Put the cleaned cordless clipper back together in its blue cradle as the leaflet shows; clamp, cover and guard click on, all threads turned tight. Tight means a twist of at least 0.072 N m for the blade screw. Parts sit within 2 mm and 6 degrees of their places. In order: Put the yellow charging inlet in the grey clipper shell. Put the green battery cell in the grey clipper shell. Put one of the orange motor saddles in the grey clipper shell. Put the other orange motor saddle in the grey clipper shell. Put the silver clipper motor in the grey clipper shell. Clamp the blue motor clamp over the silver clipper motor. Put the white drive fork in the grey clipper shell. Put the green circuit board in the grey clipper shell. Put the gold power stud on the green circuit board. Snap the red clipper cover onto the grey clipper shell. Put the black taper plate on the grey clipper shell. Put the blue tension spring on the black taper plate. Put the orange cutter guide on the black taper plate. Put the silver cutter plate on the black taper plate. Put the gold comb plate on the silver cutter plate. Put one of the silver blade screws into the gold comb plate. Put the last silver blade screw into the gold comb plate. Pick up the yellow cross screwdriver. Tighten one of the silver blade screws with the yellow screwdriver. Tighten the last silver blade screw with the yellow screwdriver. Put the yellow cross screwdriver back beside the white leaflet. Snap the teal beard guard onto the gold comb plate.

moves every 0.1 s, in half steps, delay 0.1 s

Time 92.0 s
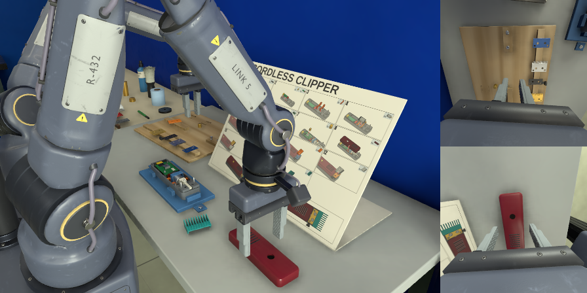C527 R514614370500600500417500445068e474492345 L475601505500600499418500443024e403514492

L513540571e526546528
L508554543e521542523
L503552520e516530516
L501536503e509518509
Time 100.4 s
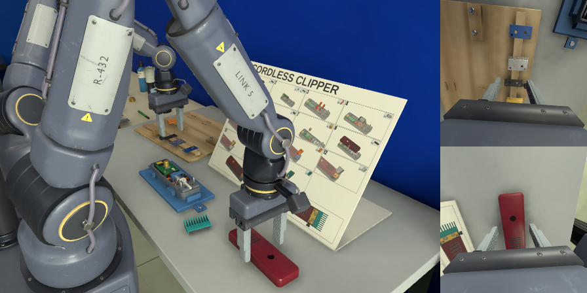C527 R514618370500600500417500445068e477494348 L458612495500600500423500436056e394508488

R498502499
hold
R498500499500500500474 L498500499
hold
hold
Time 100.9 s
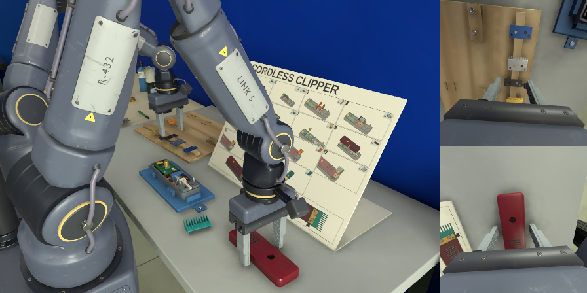C527 R514620370500600500417500445068e478494349 L458612495500600500423500436056e394508488

L498498499
hold
hold
hold
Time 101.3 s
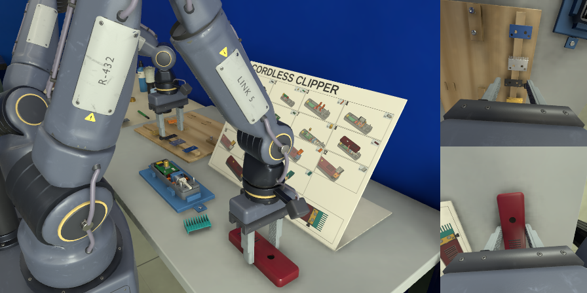C527 R514620370500600500417500445049e478494349 L458612495500600500423500436056e394508488

R498498499500500500492
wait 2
R498464499
R498430499
R497412501
R496420503
